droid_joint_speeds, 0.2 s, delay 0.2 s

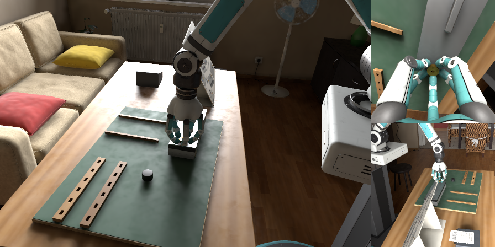R joints -8 34 114 0 31 -146, 534 64 79, 0 0 -100, -90 44 0, 28, tips 0 -23 147, 21 -7 147, 13 18 147, -13 18 147, -20 -6 147. Torso joints 738. Base. Camera 272 752 591, 30 -80 -53, -92 -38 5

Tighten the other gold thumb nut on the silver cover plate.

[-0.01, 0.01, 0.01, -0.01, -0.01, 0.54, 0.95, 0.000, 0.001, -0.008, -0.003, 0.000, -0.007, -0.004, -0.006, -0.004, 0.004, -0.002, -0.007, 0.003, 0.002, -0.011, 0.000, 0.000, 0.000, 0.00]
